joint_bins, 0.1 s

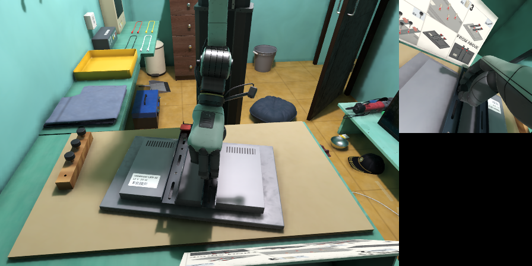R joints -8 16 101 -6 -80 9, 668 77 108, 0 1 -100, 100 -4 0, 19, tips 19 36 148, 31 73 150, 8 74 149, -13 52 67. Torso joints 684. Base. Camera 1128 142 595, -76 -16 -62, -20 98 -1

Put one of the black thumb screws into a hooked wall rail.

121 131 124 108 119 159 8 128 128 128 128 128 128 128 128 128 128 128 128 128 128 128 128
